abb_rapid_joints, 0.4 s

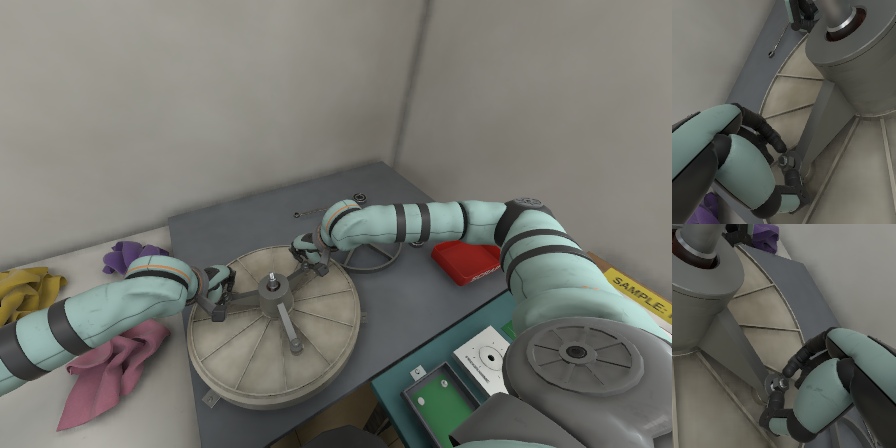R joints 52 66 -58 118 66 -67 64, 476 -192 67, -1 -1 -100, 91 41 -1, 9, tips 14 24 90, 15 55 91, 6 36 59. L joints 68 36 -69 105 65 -76 71, 475 -7 67, -1 1 -100, -81 59 1, 11, tips 14 -23 90, 15 -56 92, 5 -37 61. Torso joints 277. Base. Head -30 38. Camera 115 -43 561, 62 -39 -68, -49 -87 5
T_ROB_R: MoveAbsJ [52.3,66.1,-58.2,117.6,66.4,-66.6,63.5], vmax, fine, tool0;
T_ROB_R: g_MoveTo 9.3;
T_ROB_R: Set_thumb [14.1,23.8,90.0];
T_ROB_R: Set_index [14.5,55.3,91.2];
T_ROB_R: Set_middle [5.7,36.2,59.3];
T_ROB_L: MoveAbsJ [68.3,36.1,-68.9,104.7,65.1,-76.3,71.1], vmax, fine, tool0;
T_ROB_L: g_MoveTo 11.1;
T_ROB_L: Set_thumb [14.2,-22.6,90.5];
T_ROB_L: Set_index [15.1,-56.1,92.0];
T_ROB_L: Set_middle [5.4,-36.6,60.7];
Set_torso [276.9];
Set_base [0.0,0.0,0.0];
Set_head [-29.6,38.2];

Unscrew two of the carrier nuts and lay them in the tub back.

T_ROB_R: MoveAbsJ [56.3,52.1,-60.5,117.8,74.3,-121.5,140.0], vmax, fine, tool0;
T_ROB_R: g_MoveTo 2.2;
T_ROB_R: Set_thumb [15.0,28.6,90.4];
T_ROB_R: Set_index [15.5,50.5,91.4];
T_ROB_R: Set_middle [4.7,36.2,62.2];
T_ROB_L: MoveAbsJ [70.8,35.7,-67.0,87.0,109.0,-64.1,-13.8], vmax, fine, tool0;
T_ROB_L: g_MoveTo 3.5;
T_ROB_L: Set_thumb [14.2,-27.6,90.5];
T_ROB_L: Set_index [15.4,-50.5,91.5];
T_ROB_L: Set_middle [5.4,-36.7,62.0];
Set_base [0.0,0.1,0.0];
Set_head [-29.7,38.1];
